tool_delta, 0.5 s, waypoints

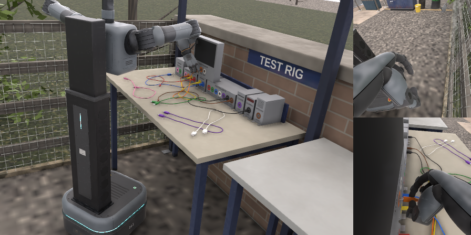R 180 607 2101, 42 87 26, 18 20 -96, 0, tips 17 33 108, 25 54 109, 6 45 63, -14 43 56. L -585 576 2172, -37 88 29, 36 -15 92, 18, tips 17 -22 108, 26 -71 109, 6 -44 74, -13 -41 66. Base. Camera 1568, 3 41 91, 100 -7 0

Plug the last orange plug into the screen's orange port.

R504499499500500500499t503511495i499489493m500500500r500500500 L500500500500500500501t500500500i500500500m500500500r500500499 B500500500
